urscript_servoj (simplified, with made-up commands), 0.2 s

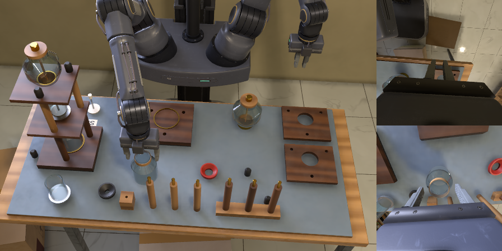R joints -17 51 -9 69 -14 65 17, 583 -117 128, 0 0 -100, 0 100 0, 80. L joints 1 -24 -38 133 -37 58 -21, 170 400 157, 0 0 -100, 0 100 0, 18. Torso joints 504. Base. Camera 1317 86 1280, -60 -5 -80, -7 100 0
right: servoj([-0.2957, 0.8892, -0.1564, 1.1982, -0.2456, 1.1388, 0.3042])
right: rq_move(69)
left: servoj([0.0174, -0.4252, -0.6711, 2.3289, -0.6387, 1.0115, -0.3618])
left: rq_move(214)
set_torso([0.504])
set_base([0.000, 0.000, 0.0000])

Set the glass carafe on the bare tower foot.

right: servoj([-0.2920, 0.8932, -0.1571, 1.2058, -0.2461, 1.1251, 0.3042])
set_base([0.000, 0.000, 0.0001])
